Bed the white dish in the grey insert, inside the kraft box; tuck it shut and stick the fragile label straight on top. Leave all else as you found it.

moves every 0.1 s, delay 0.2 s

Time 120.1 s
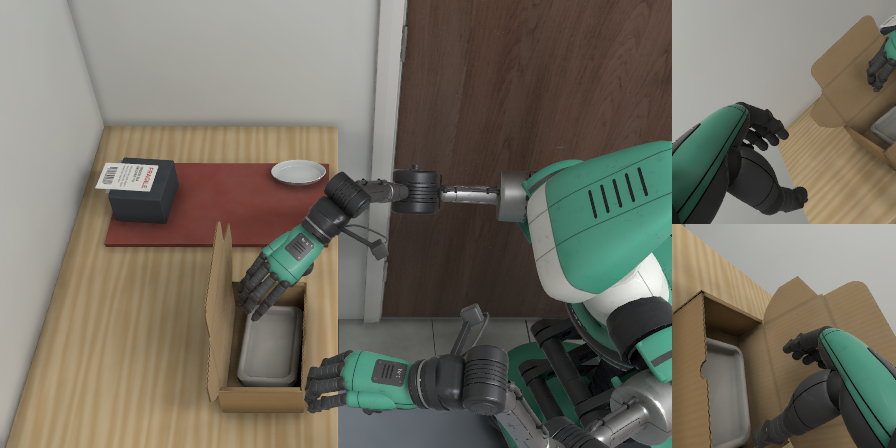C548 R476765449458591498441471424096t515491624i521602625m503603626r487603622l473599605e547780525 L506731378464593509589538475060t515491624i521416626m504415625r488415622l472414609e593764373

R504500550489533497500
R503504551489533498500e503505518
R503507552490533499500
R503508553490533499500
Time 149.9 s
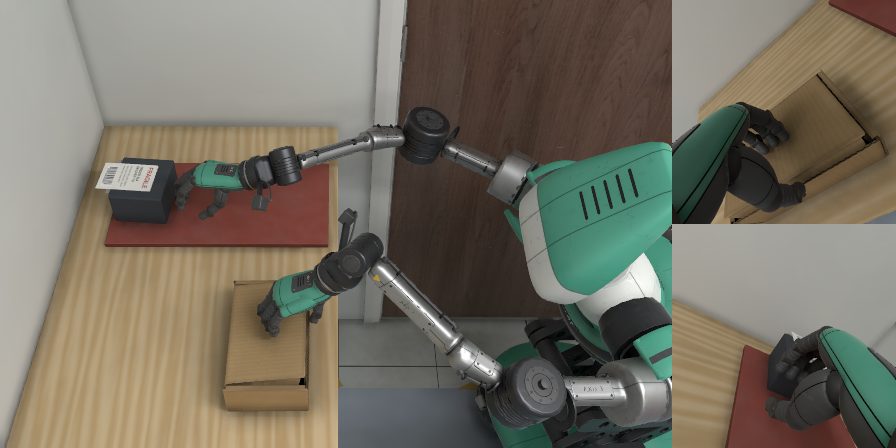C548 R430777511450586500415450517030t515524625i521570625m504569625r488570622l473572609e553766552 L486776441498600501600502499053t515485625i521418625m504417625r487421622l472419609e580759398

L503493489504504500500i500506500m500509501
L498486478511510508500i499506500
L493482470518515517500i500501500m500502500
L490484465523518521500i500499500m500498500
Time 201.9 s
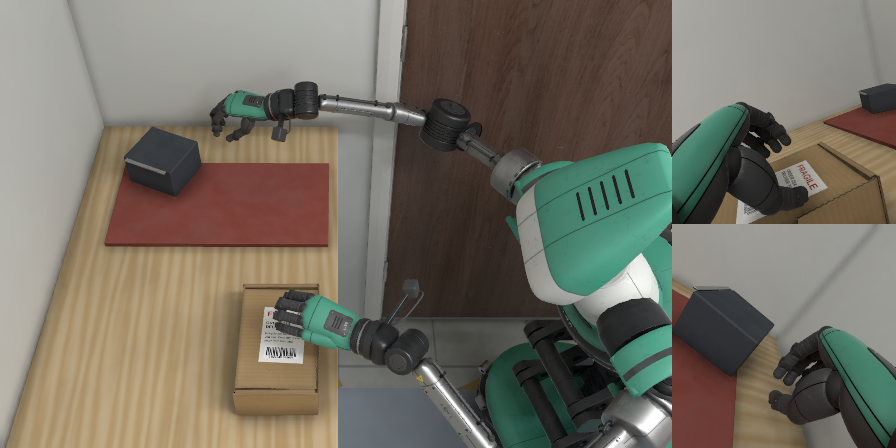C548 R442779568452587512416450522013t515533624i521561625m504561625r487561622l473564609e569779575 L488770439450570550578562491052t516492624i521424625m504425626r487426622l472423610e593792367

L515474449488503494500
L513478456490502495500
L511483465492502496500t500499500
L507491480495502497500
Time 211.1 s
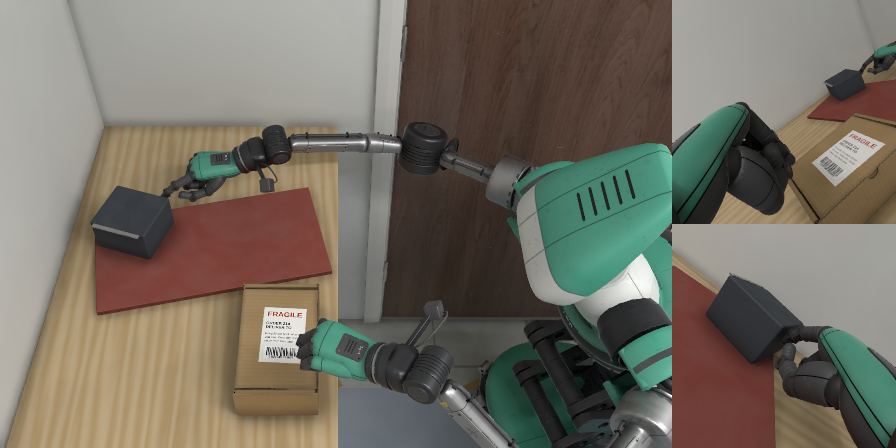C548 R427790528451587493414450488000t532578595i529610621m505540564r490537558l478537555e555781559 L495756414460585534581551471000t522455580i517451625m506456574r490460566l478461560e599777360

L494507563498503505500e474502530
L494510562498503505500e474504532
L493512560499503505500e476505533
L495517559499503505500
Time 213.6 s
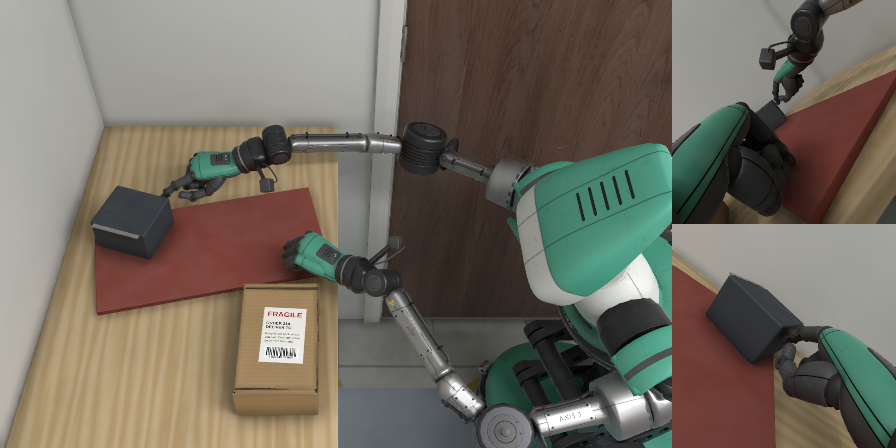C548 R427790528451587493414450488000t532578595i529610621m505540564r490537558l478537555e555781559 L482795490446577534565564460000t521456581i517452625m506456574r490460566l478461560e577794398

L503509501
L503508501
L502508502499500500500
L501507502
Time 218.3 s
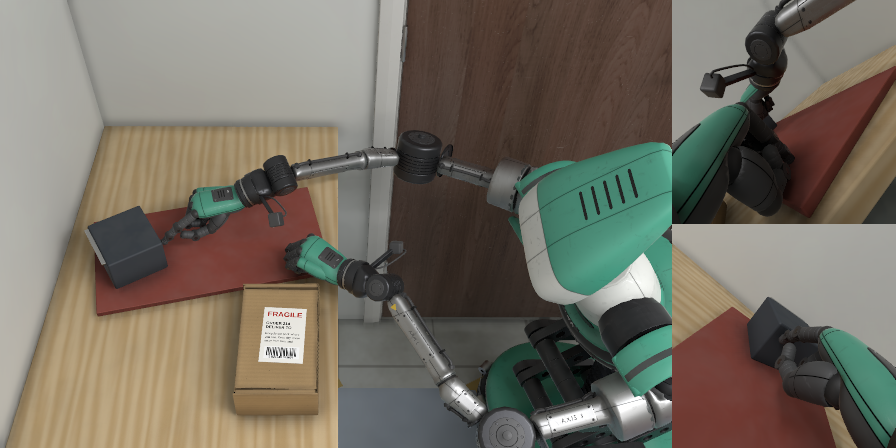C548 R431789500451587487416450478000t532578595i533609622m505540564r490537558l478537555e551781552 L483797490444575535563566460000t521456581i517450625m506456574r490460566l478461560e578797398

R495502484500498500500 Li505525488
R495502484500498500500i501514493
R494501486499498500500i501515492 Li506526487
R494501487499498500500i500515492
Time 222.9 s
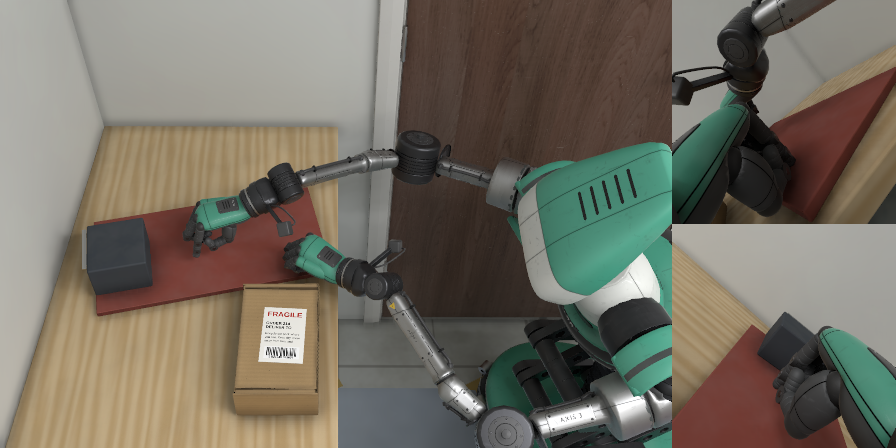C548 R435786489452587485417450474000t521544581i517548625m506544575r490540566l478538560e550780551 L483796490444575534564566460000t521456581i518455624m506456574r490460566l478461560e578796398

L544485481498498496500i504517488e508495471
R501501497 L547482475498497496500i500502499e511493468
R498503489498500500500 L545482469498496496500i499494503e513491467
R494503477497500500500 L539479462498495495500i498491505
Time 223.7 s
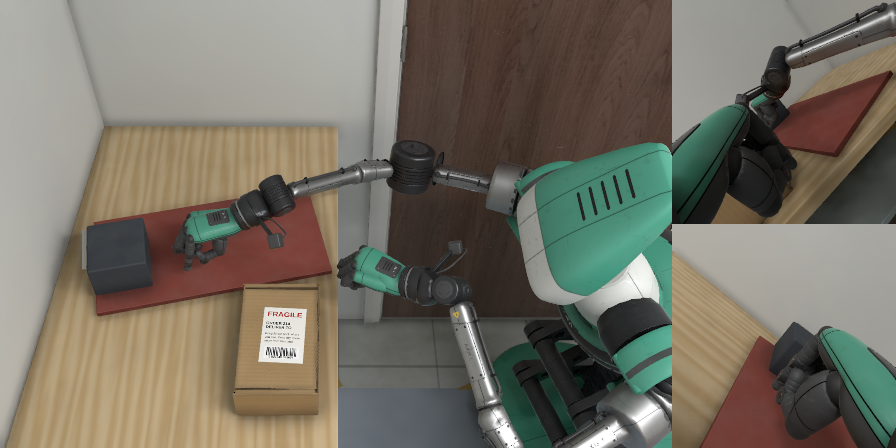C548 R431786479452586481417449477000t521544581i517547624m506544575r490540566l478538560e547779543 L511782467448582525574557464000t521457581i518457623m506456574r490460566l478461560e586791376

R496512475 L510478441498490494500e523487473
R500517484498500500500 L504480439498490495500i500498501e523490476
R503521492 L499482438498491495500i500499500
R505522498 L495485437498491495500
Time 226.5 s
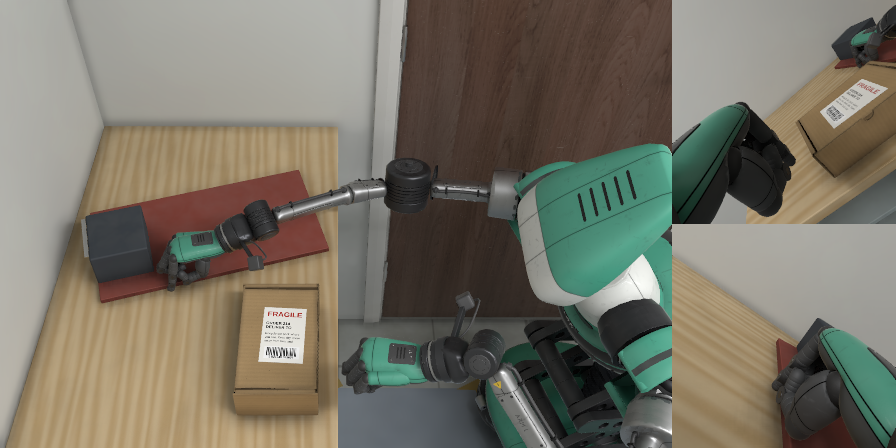C548 R422797477450584478416447485000t521544580i518546624m506544575r490540566l478538560e545782533 L512764404459591505590542487000t521456581i517452624m506456574r490460566l478461560e608779353

Ri499504501
hold
Lt506495503i499488503m500500505
Ri498505501 Lt520480508i499455503m499492528r500501514l500500505
Lt530466506i503426489m497452550r497481544l497496524
Lt530457497i508423473m498407533r494432550l488463544
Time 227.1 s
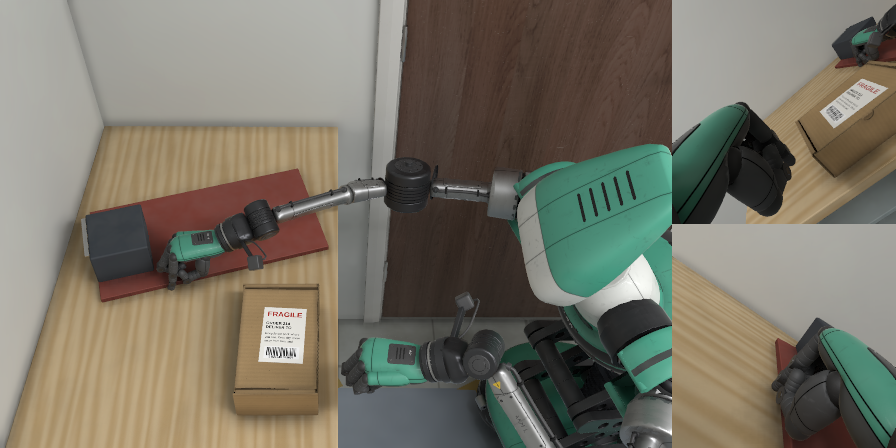C548 R422797478450584478416447486000t521544580i518546624m506544575r490540566l478538560e545782533 L512764404459591505590542487000t521456581i517452625m506456574r490460566l478461560e608779353

Ri498506501 Lt518458485i509446469m499405502r493402521l485425527
Lt505471483i507476480m500440481r496420492l486424503
Lt495484488l490454485
Ri498506502 Lt496496497i502498497m501491492r500490492
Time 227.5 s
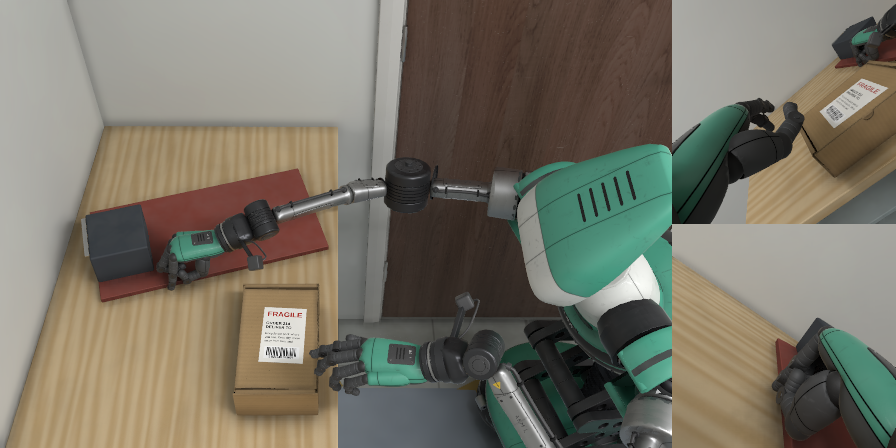C548 R422797478450584478416447486000t521544580i518546624m506544575r490540566l478538560e545782533 L512764404459591505590542487027t559411584i523365606m504373621r484400621l471427604e608779353

Ri498507502 L501501504t498499501i501498498m500494495r499493493l498495494
L504505516500502500500t499501502m500495495l499496495e492503505
Ri498508502 L507511530499504500500t500500501r499495495e489505507
L511516547499507501500e485508510
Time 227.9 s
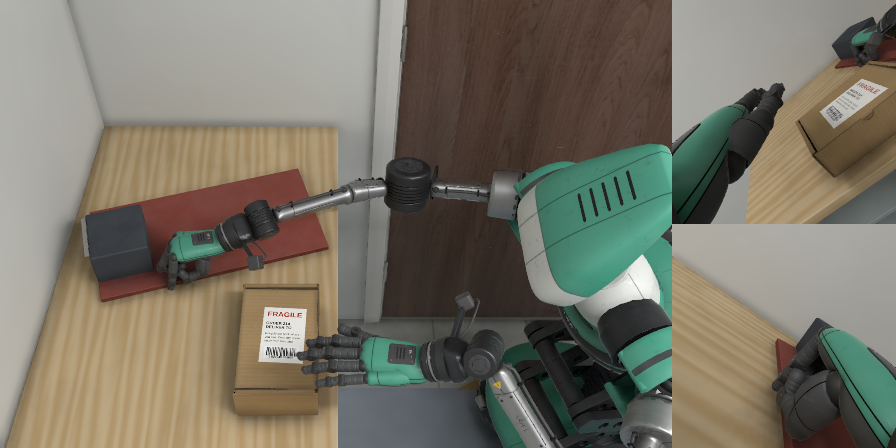C548 R422797478450584478416447486000t521544580i517546624m506544575r490540566l478538560e545782533 L512764404459591505590542487028t556396574i526357597m504348604r483360602l461381589e608779353

L513521558499508501500r500499499e481511513
Ri497508502 L515523563499509501500e479512516
Ri497509502 L515524564499509501500e477513519
L515524564500509501500e476513521
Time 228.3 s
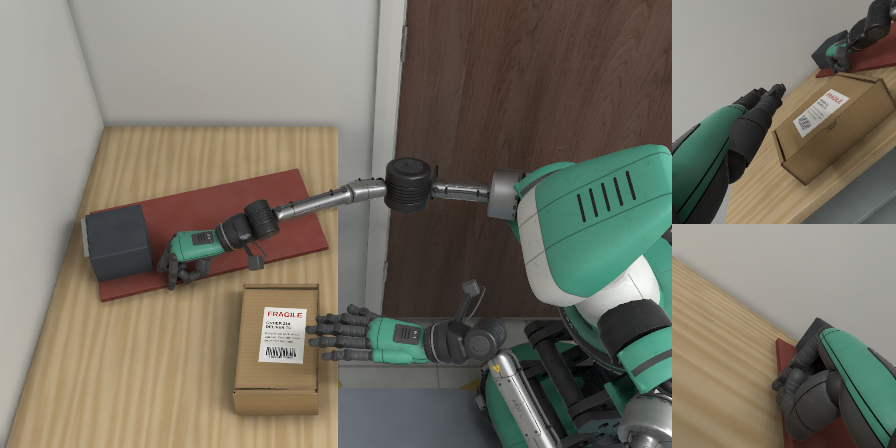C548 R422797478450584478416447486000t521544580i518546624m506544575r490540566l478538560e545782533 L516770420458590508588543479030t556396575i527357597m504346602r482355597l461378585e605781355

L514525564500509500500e475513523
Ri497510502 L511526561499510500500
L506527559498510501500
L500530556498510501500
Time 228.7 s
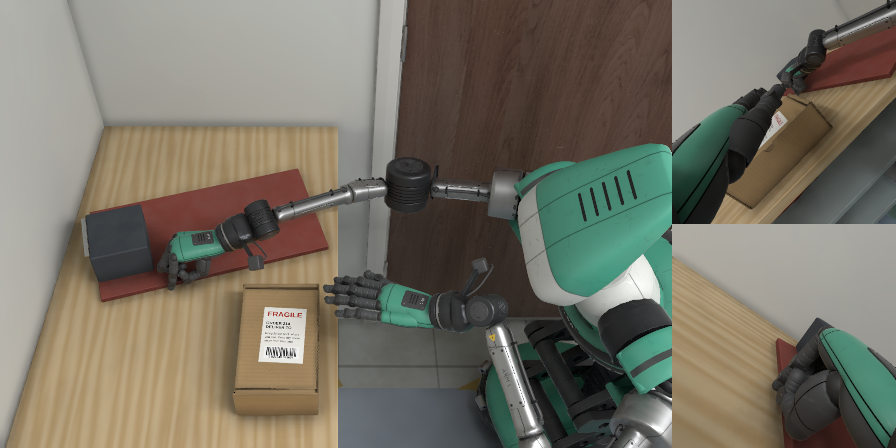C548 R422797478450584478416447486000t521544580i517547624m506544575r490540566l478538560e545782533 L521780444458590512585543469030t556396575i527357597m504346602r482355597l461378585e597784362

Ri497511502 L495532553498509500500
Ri497512502 L491533550498509500500e482515529
L487533547497509501500e484513529
Ri497513503 L483530543497508501500e486512529
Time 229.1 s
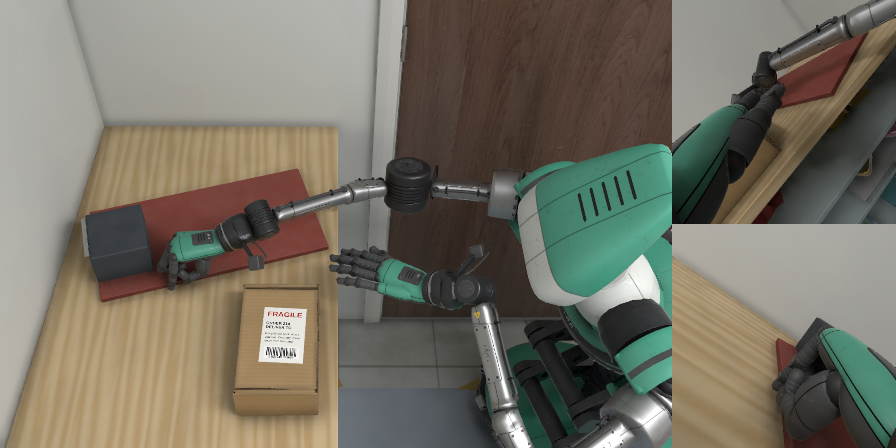C548 R422797478451584478416447486000t521544580i517547624m506544575r490540566l478538560e545782533 L522791466460590516579543457030t556396575i527357597m504346602r482355597l461378585e587788374

L481525540498507501500e488512529
Ri496514503 L479519535499505501500e490509529
L478514530500503500500e491506528
Ri496515503 L479510525500502500500e493504524
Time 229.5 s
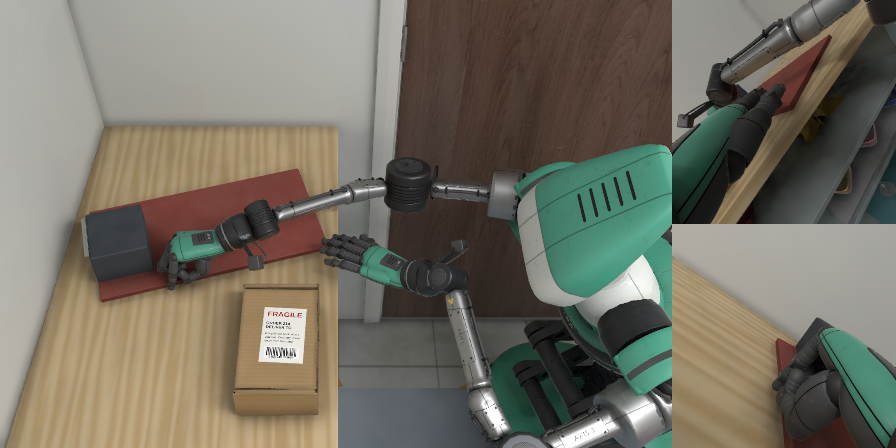C548 R422797478451584478416447486000t521544580i517547624m506544575r490540566l478538560e545782533 L517802482461591516574542447030t556396575i527357597m504346602r482355597l461378585e581792386

L482510520e494505520
Ri496515503 L487509513e497505514
L492508508
hold
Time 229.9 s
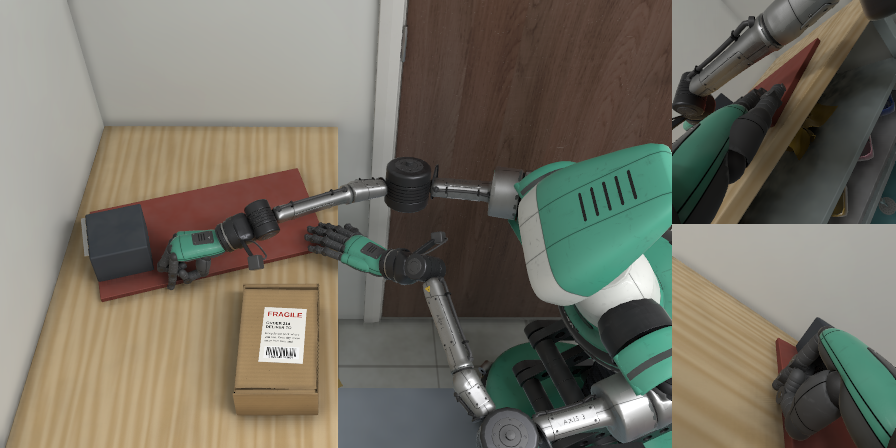C548 R422797478451584478416447486000t521544580i517547624m506544575r490540566l478538560e545782533 L508807494462591518571541443030t556396575i527357597m504346602r482355597l461378585e578792396

hold
hold
hold
L500502502
L500503502
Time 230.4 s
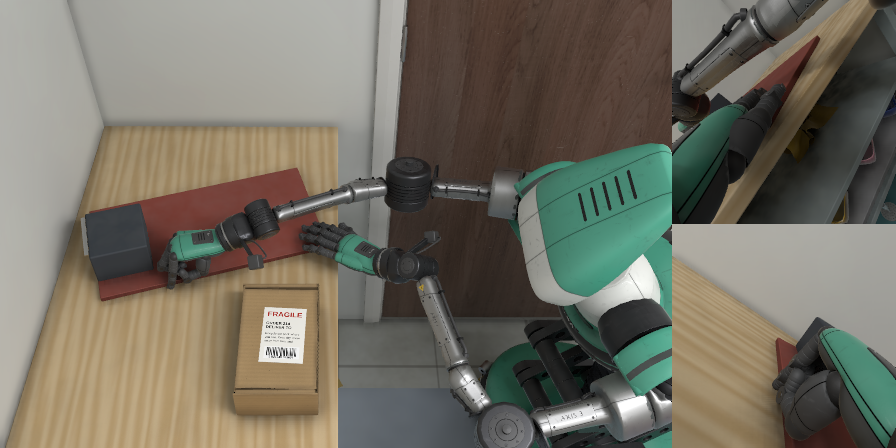C548 R422797478451584479416447486000t521544580i517548624m506544575r490540566l478538560e545782533 L505809495461590518571542444030t556396575i527357597m504346602r482355597l461378585e577793398

L501506502
L501508502
L501509502
L501509502
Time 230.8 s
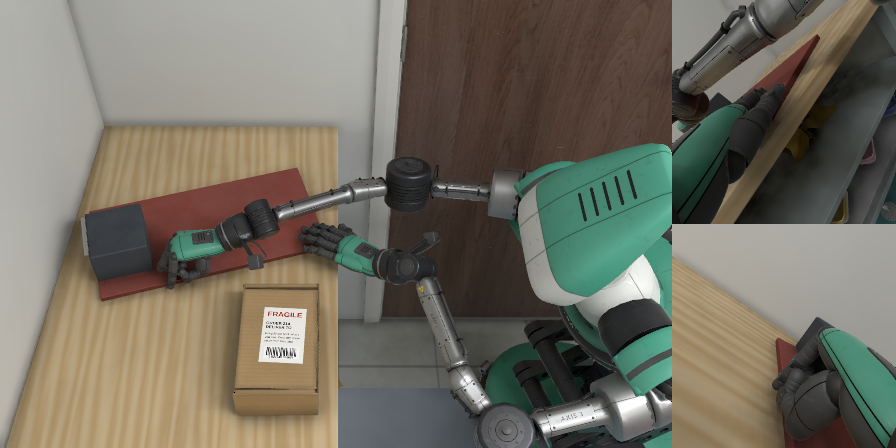C548 R422797478451584479416447486000t521544580i517548624m506544575r490540566l478538560e545782533 L505810495461590518571542444030t556396575i527357597m504346602r482355597l461378585e578793398

L501510503500501500500
L501510503
L501510502
L501509502m500501501
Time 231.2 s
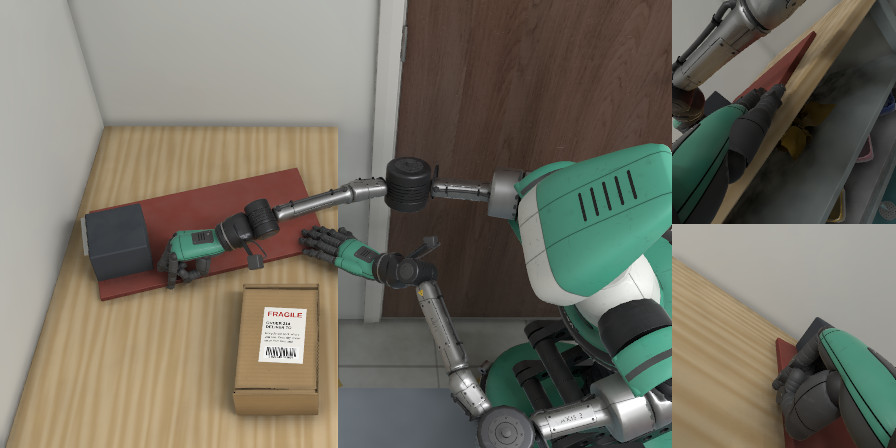C548 R422797478451584479416447486000t521544580i517548624m506544575r490540566l478538560e545782533 L505813495461590519571543444030t556396575i526356596m504346601r482355597l461378585e578795397

Li501503503m500502502
Li501504504m500503503
Lm500503504
Li502503504r500501502
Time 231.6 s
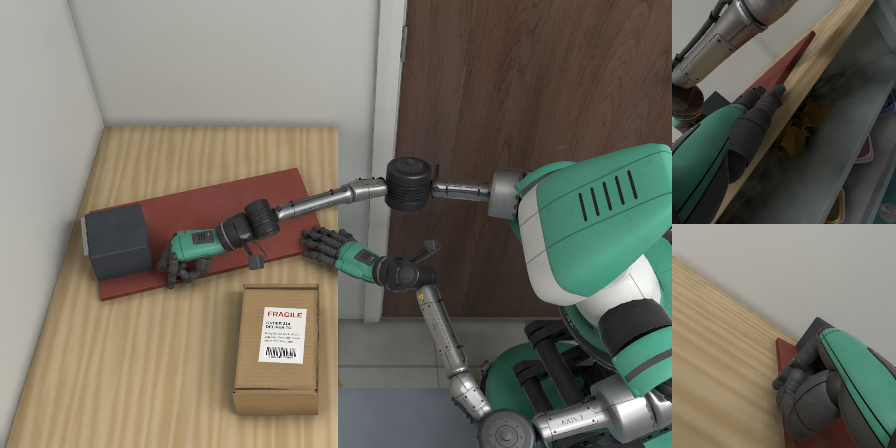C548 R422797478451584479416447486000t521544580i517548625m506544575r490540566l478538560e545782533 L505814495460589520570544444032t556396575i526354593m504345599r482355596l461378585e578797397

L501506502
L501508502i502504505m501504505r501501502
L501510503i501505506r501501501
L501511503i501505507r501500500
L501512503i501506507r500501501
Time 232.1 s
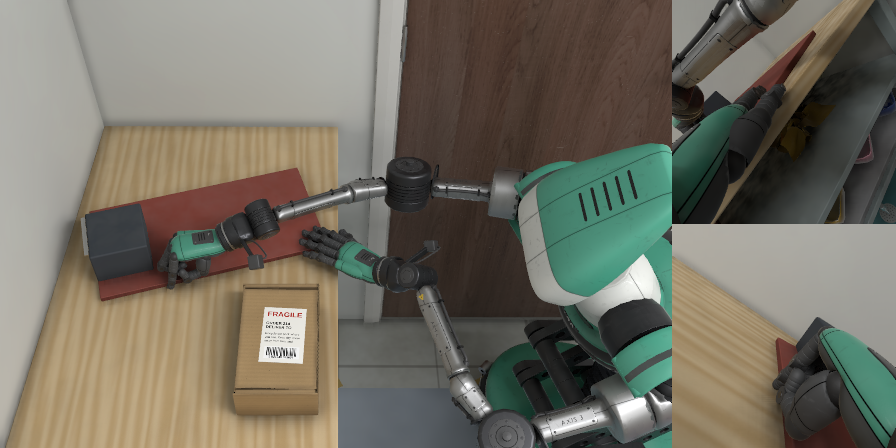C548 R422797478451584479416447486000t521544580i517548625m506544575r490540566l478538560e545782533 L505814495460589520570544444032t556396575i527354593m504345600r482354597l461378585e579797397

R502502514 L501512502i501507509
R501502517500502500500 L501512502i501509510m500505506
R500502521500504499500 L501513503i501510511
R498502526501505499500 Lm500506507r500503503
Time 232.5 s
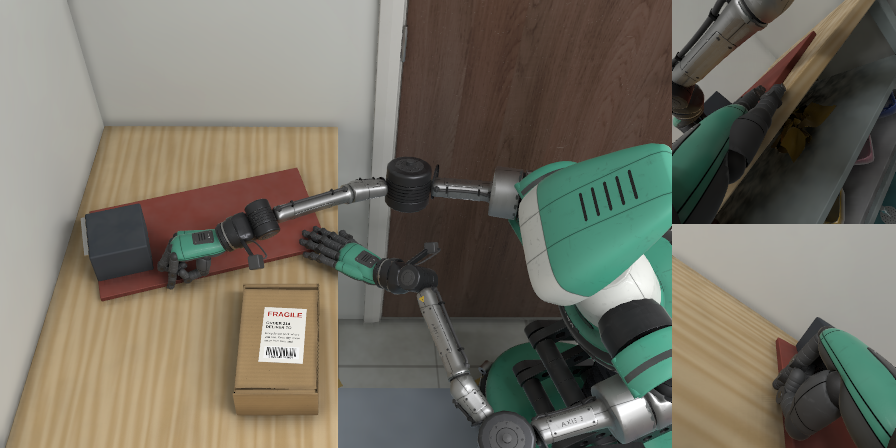C548 R422797478451584479416447486000t521544580i517548625m506544575r490540566l478538560e545782533 L505814495459589521570546445033t556396575i527353592m504344599r482353595l461378585e579798397

R497502531501506500500 L501514502i501511512m500507508
R498502533500506500500 Li502510512r500504504
R499502532500506500500 L501514501i502511512m500509509r500505506
R499502530500505500500 L501515501i501512513m500510510
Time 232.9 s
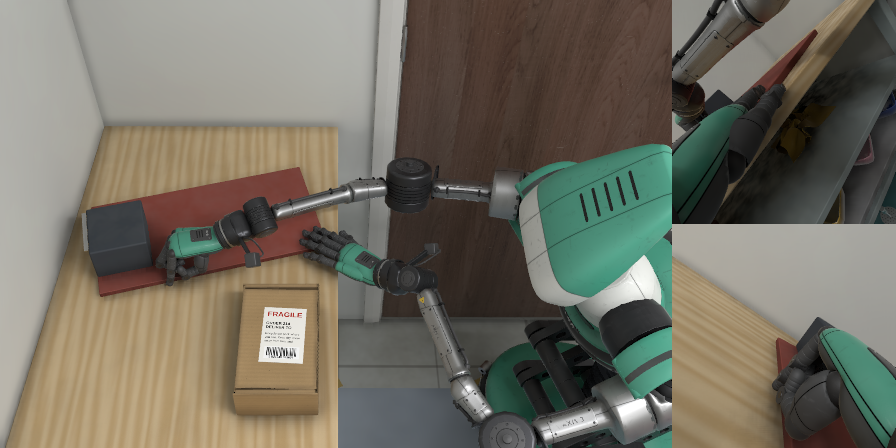C548 R421797481450585480416448488000t521544580i517547624m506544575r490540566l478538560e545782533 L505815496458588521569546445033t556396575i527352592m505343598r482353595l461378585e579799397

R500502529501505500500 Li501514515m499511512
R501502526 Lm499509510r500506507
R502502522 Lm499512513
R503502518500503500500 L500516500i500515515m498511511r500507507
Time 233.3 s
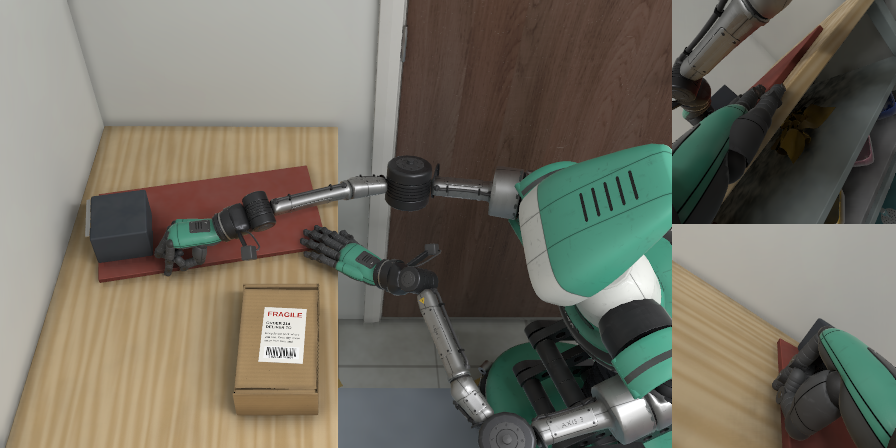C548 R419797487449584482415448492000t521544580i517547624m506544575r490540566l478538560e545782534 L505815496458588522569547444033t556396575i527353592m505344598r482353595l461378585e579799397

Li500515516m498511512
Li500516516m498512512r500507507
Li500516516
R503502519 Li500517517m498512513r500507507
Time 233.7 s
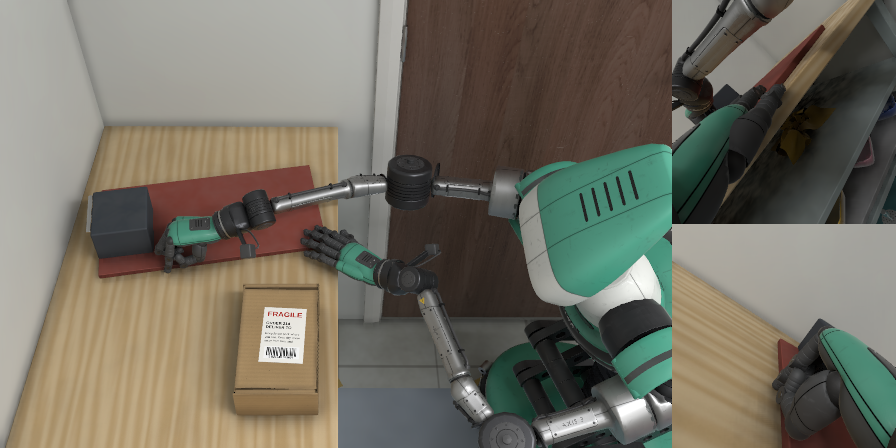C548 R419797488449584483415448493000t521544580i517547624m506544575r490540566l478538560e545782535 L505815496457588522568547444032t556396575i527354593m505345599r482354596l461378585e579799397

R502502521 Li500518517
R502502525500504500500 Li500519518m498513513r500507507
R501502531500506500500 Li499519518r501507508
R501502534501506500500 L500517500i499520518r501506507
R501502533501506500500 Lm497513512r501506507
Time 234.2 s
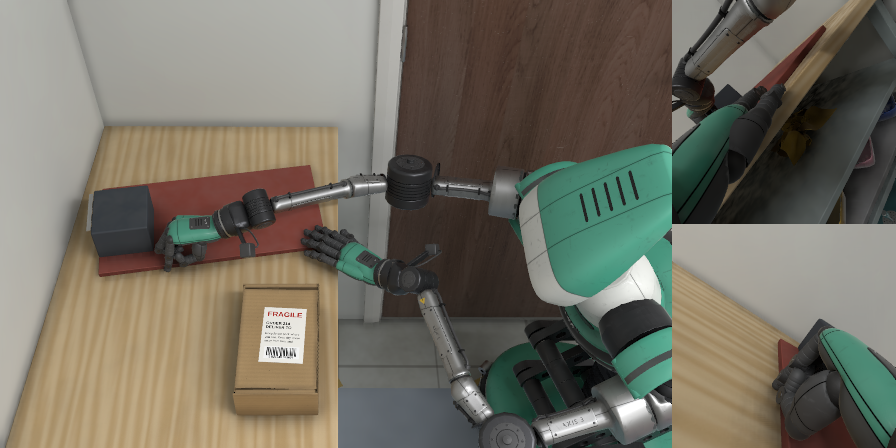C548 R419797490449584483415447494000t521544580i517548624m506544575r490540566l478538560e545782535 L505814496457587523568548444031t556396575i528355594m505346601r482356597l461378585e579799397

R502502532500506500500 Li499520518r500505506
R502502532500506500500 Lr500505505
R502502533500506499500 L499518498
R503502534500506499500 L499517498i498520517
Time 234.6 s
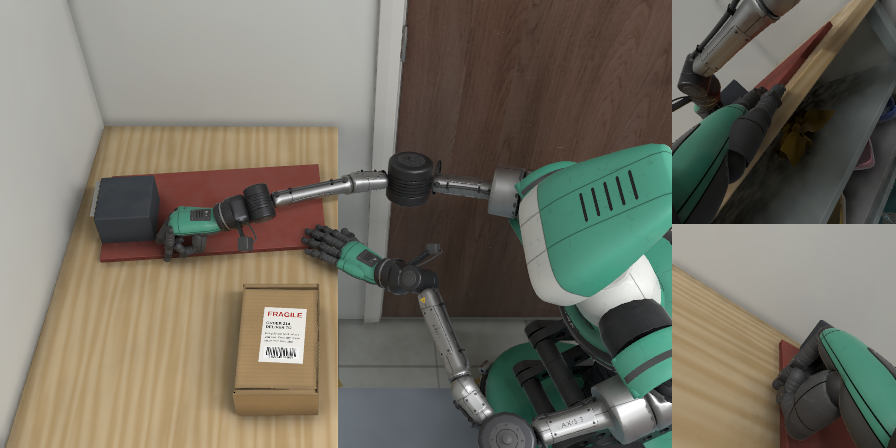C548 R418797496448584486415447498000t521544580i517548625m506544575r490540566l478538560e546782537 L505814497457587523567548444030t556396575i528356596m505347602r483356599l461378585e579799397

R503502533500506500500 Lm496511511r500504504
R503502530 Li497520517r500503503
R503502525501504500500i496513502 Li496520517
Lm496510510
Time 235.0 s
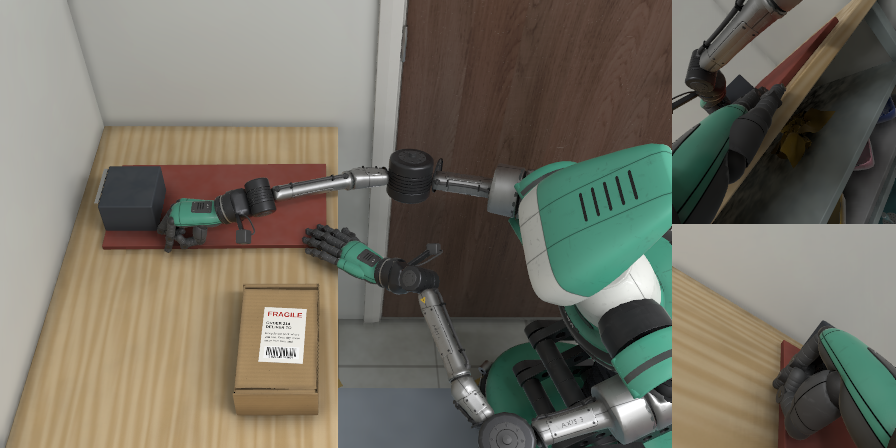C548 R418797502448584488415447502000t521544580i517549625m506544575r490540566l478538560e547783540 L506814497457587523567548443029t556396575i529356596m505348603r483357600l461378585e579799396

L498517498r500502502
R504502519 Li495520517m496510509r499502501
Lr499501501
Rt499499500 Li495520517m496509509
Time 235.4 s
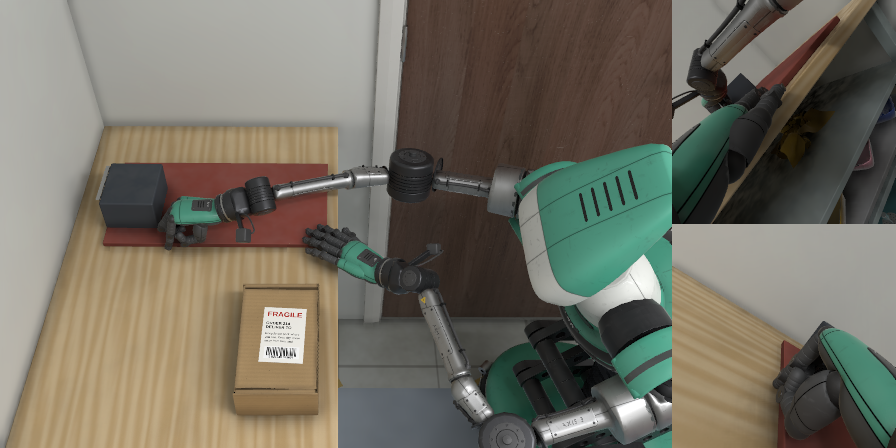C548 R418797503448584489415448503000t521544580i517549625m506544575r490540566l478538560e547783540 L506814497457587523567548443029t556396575i529357597m505348603r483357600l461378585e579799396

Li495520517m496509509r500502502
R503501514 Lr500500501
R504501508 Li494520517m497509508r501500500
R505497501i496512502 L497512497
R507493495e494493475 L498506497m497508508r500498497
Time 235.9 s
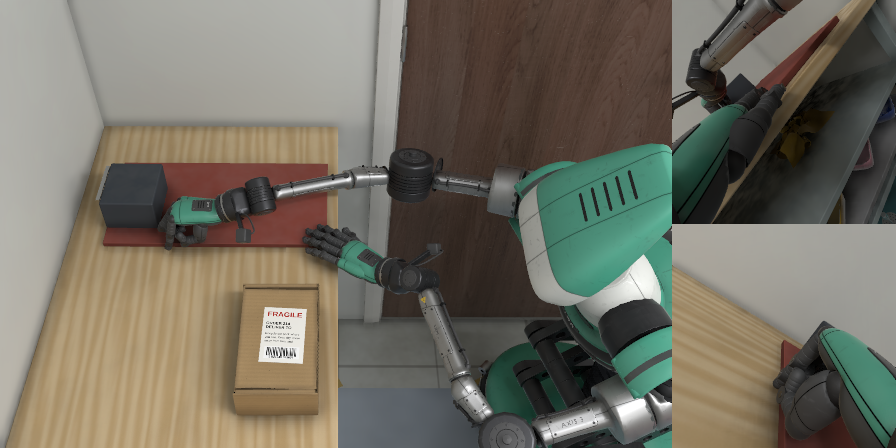C548 R418797503448585490415448503000t521544580i517550625m506544575r490540566l478538560e547783540 L506814497457587523567548443029t556396575i528356597m504348603r482356599l461378585e579799396

R511481494 L501496493496496493500m498507507r500498498
R516470495500500500500i496509501 L504487487496495494500r500497496
R526460496501498499500i499498499 L512478475497493494500i496516513e502483486
R537458497502497497500i501493498 L521471465498492495500i497511508m502496496e506483475
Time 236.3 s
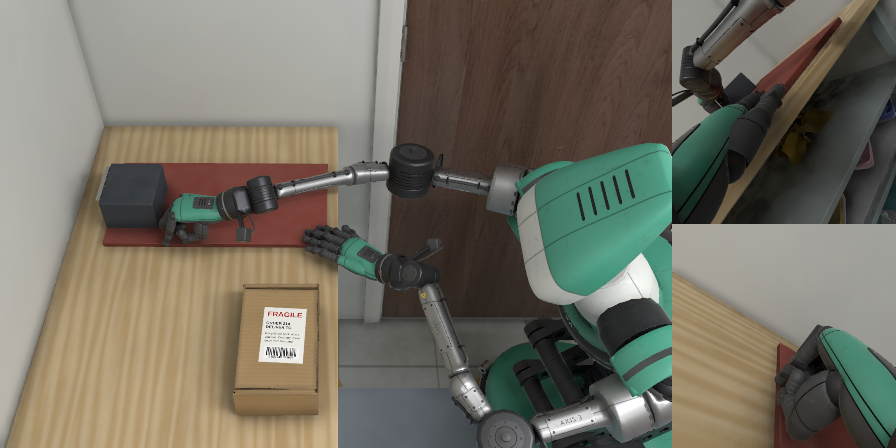C548 R419794502447585492415448505000t520544580i516556627m506544575r490540566l478538560e547780541 L506812497458588522568546443025t556396575i526361601m502351607r482357601l461378585e578798396

R544454502504496497500t501501500i501492498 L528467458499492496500i499505503m503492492e510485469
R546455505504496496500 L529466456500492496500i503487489e512488468
R545455506504496495500 L525467455500492496500i504482485e514488469
R545457505504496495500 L520467454500491497500i504486488e515488471
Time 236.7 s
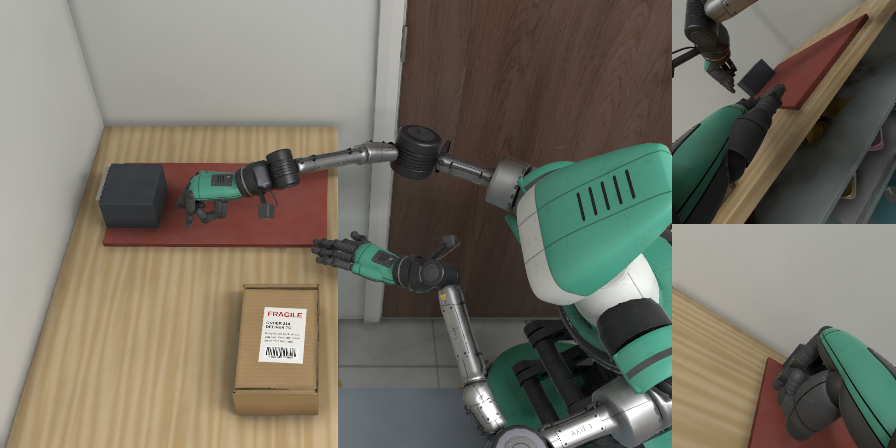C548 R431777501449586492414449501000t521544580i517548625m506544575r490540566l478538560e550774549 L513801483461591516576542450018t556396575i522376613m503351607r483358601l461378585e581791387

R540462505504496496500 L515466452499491497500i502492493m500499499
R533469504503496496500 L511465451499491497500i501497496
R520483502502498497500 L504465450500491497500
R509494501 L499465449500491498500i500498498
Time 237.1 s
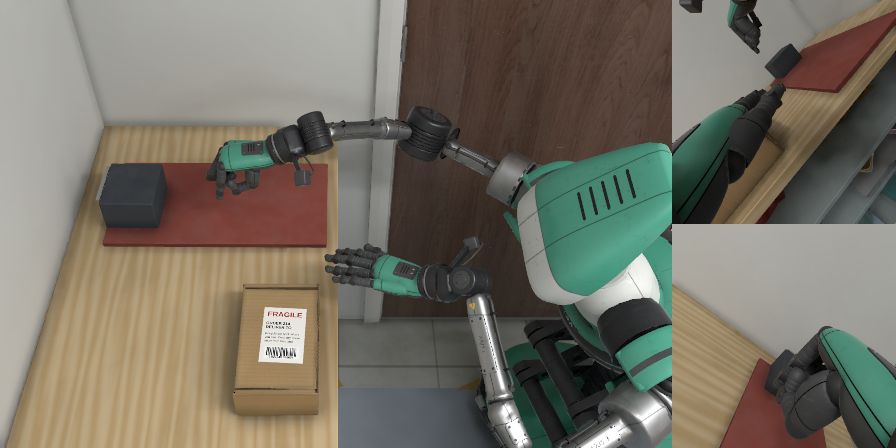C548 R448760503454589495412454494000t521545580i517548625m506544575r490540566l478538560e555768557 L521787464462592512583539460028t556396575i526358599m504347602r483358601l461378585e587785374

L494465447500490498500i500498497
L491465447500490499500e513488486
L490465447500490499500e511487489
L490466448500490499500e509489492
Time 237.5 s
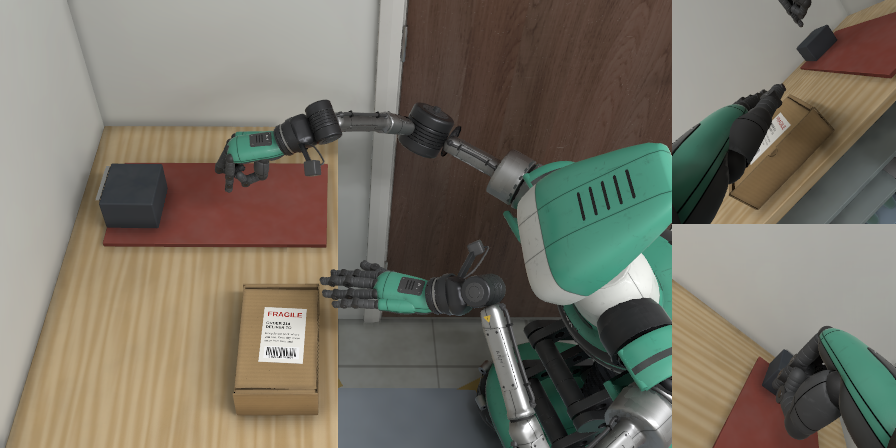C548 R453755503456590496411456492000t521545580i517548625m506544575r490540566l478538560e556766557 L520772440464593507589536472029t556396575i526358599m504346602r483358601l461378585e593779365

L492471456500492499500
L494478468500494499500
L497489483
hold
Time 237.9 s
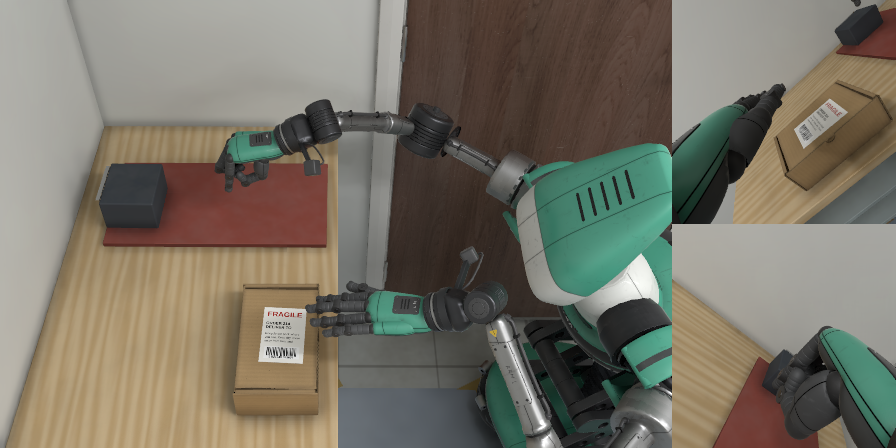C548 R453755503456590496411456492000t521545580i517548625m506544575r490540566l478538560e556766557 L516759420465594504592535483029t556396575i526359600m504346602r483358601l461378585e599773361

L501500501
hold
hold
hold
hold
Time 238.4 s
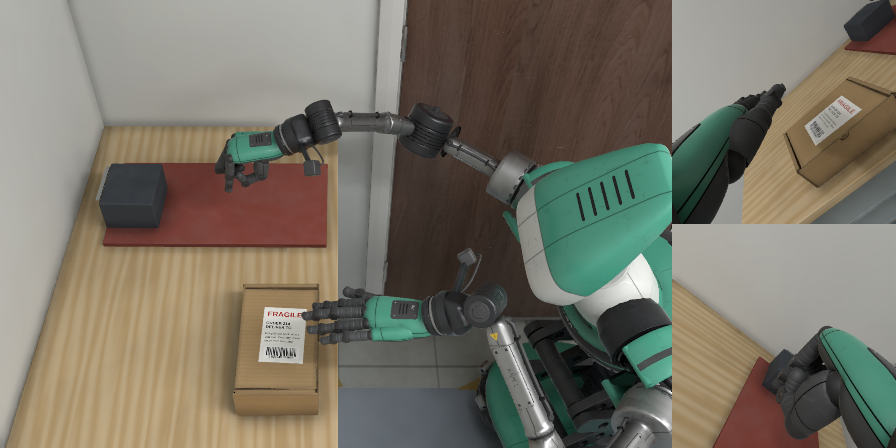C548 R453755503456590496410456492000t521545580i517548625m506544575r490540566l478538560e556766557 L515757417465594503592535485029t556396575i526359600m504346602r483358601l461378585e599772360

R503500501
R504499501
hold
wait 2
Lt501500500i500500499r500496495
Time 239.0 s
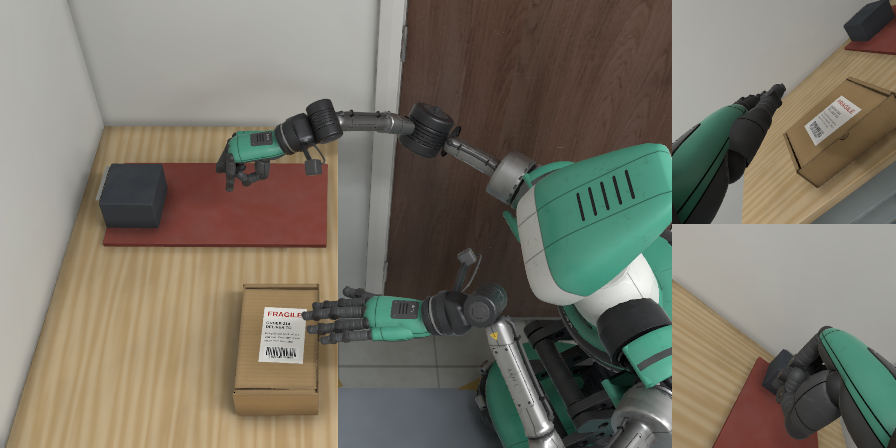C548 R454754503456590496411456492000t521545580i517548625m506544575r490540566l478538560e556766557 L515757417465594503592535485029t556396575i526359600m504346602r483358601l461378585e599772360

Lt513511507i499506507m500504504r500497497
Lt522538524i497518515m500514512r501502502l501501502
Lt509568541i496523517m500530519r503517514l503504505
Lt472588544i496524515m500534516r504524517l507511512
Lt442582527m500526511r503525515l510518516
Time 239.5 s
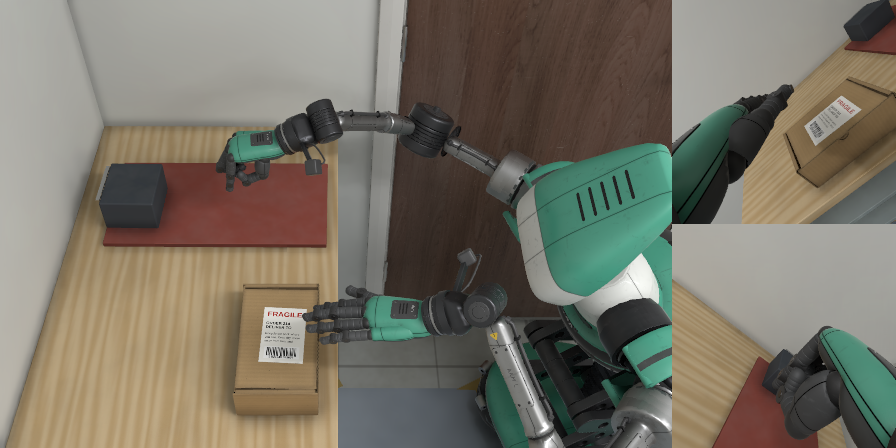C548 R454754503456590496410456492000t521545580i517548625m506544575r490540566l478538560e556766557 L515757417465594503592535485034t568407582i525366607m504351607r483357600l461378585e599772360

Lt451548510i499512505m500518505r502520509l508513511
Lt474526498m500511503r501513505
Lt488510497i500504502l501502502
Lr500503501
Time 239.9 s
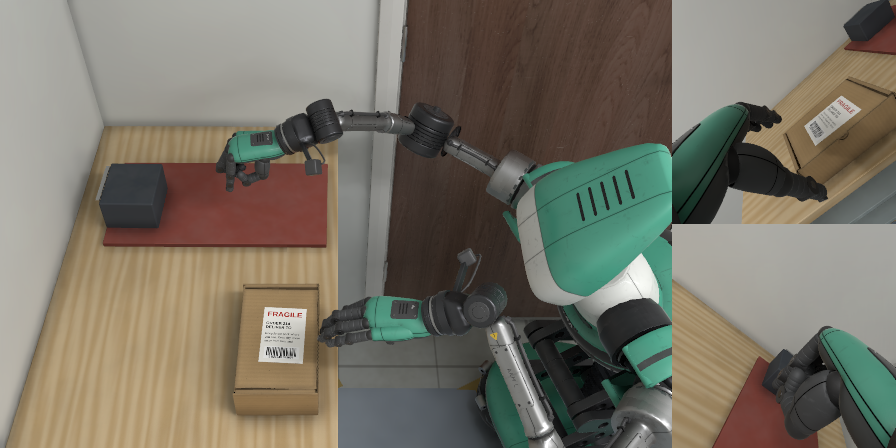C548 R454754503456590496410456492000t521545580i517548625m506544575r490540566l478538560e556766557 L515757417465594503592535485096t527502626i521390622m504387625r487386619l471393601e599772360

Rt499500504i500504501m500500501
Rt498497521i499521504m499501515r500499507l500499502
Rt496477540i500539504m498519539r499503529l501499519
Rt495454539i502551499m498543547r498531552l498516542
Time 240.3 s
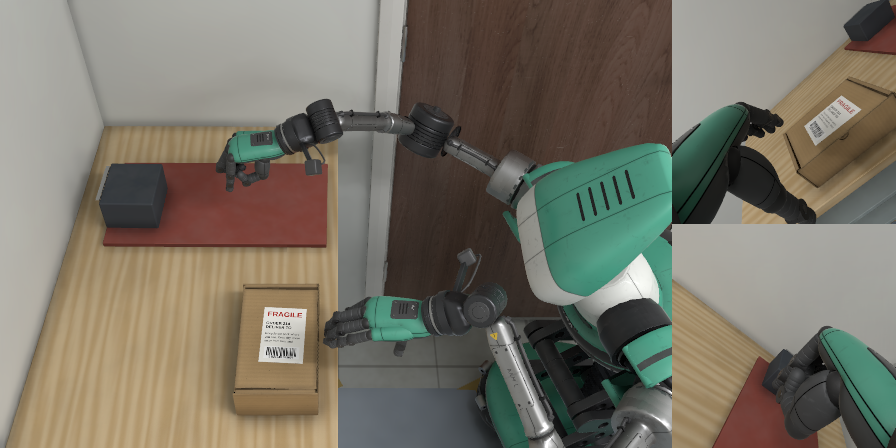C548 R454754503456590496410456492000t521545580i517548625m506544575r490540566l478538560e556766557 L515757417465594503592535485096t516512623i521394624m504394626r487393622l471396602e599772360

Rt496450522i502536497m499553533r498558546l494551544
Rt498464504i504522496m500540513r499558525l494562524
Rt499483498i503510497m500522501r499538504l496547501
R502500500t500493498m500513499r500517498l500520494
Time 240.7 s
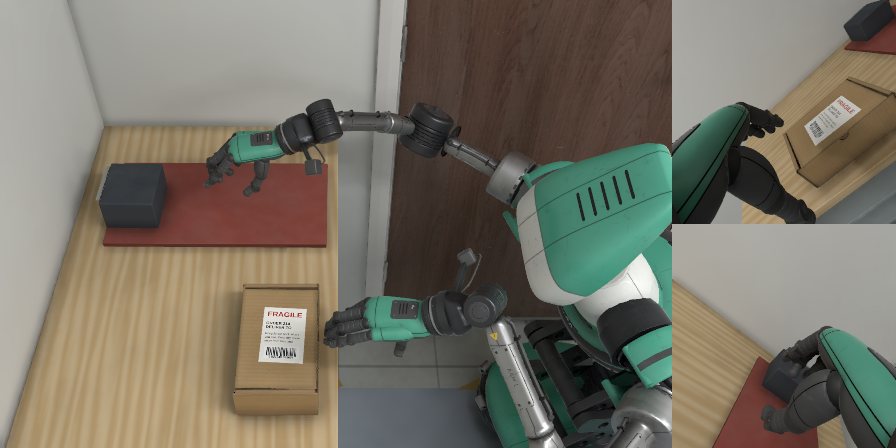C548 R454755503456590496410456492068t516505625i518596627m504581624r488566618l475553603e556766557 L515757417465594503592535485096t515512623i521394624m504394626r487393622l472396602e599772360

Rt500497499r500508499l500509495
Rm500504500
hold
hold
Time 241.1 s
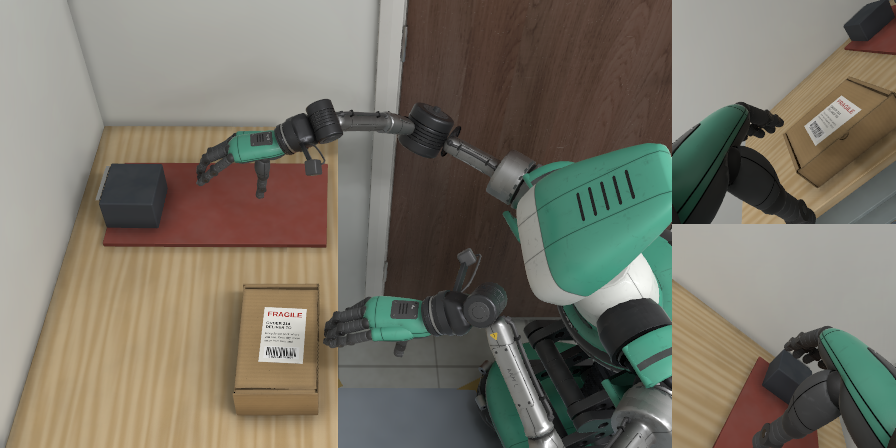C548 R454754503456590496410456491096t515489623i521605624m504604625r488604622l472599605e556766557 L515757417465594503592535485096t515512623i521394624m504394626r487393622l472396602e599772360

hold
hold
hold
hold
